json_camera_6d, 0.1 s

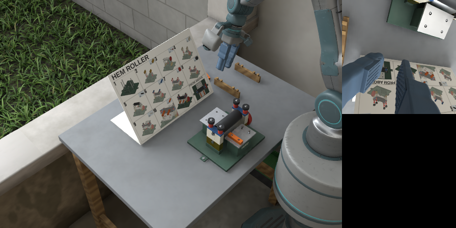R 194 -183 1546, -22 84 50, -69 24 -69, 23. Base. Camera 1189, -3 -70 -72
{"arm": {"position": [0.194, -0.183, 1.546], "rotation": [0.695, 0.494, -0.522, -0.686, 0.238, -0.688], "gripper": 0.023}, "base": [0.000, 0.000, 0.000]}

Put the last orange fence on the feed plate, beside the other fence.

{"arm": {"position": [0.188, -0.204, 1.561], "rotation": [0.695, 0.494, -0.522, -0.686, 0.238, -0.688], "gripper": 0.023}, "base": [0.000, 0.000, 0.000]}
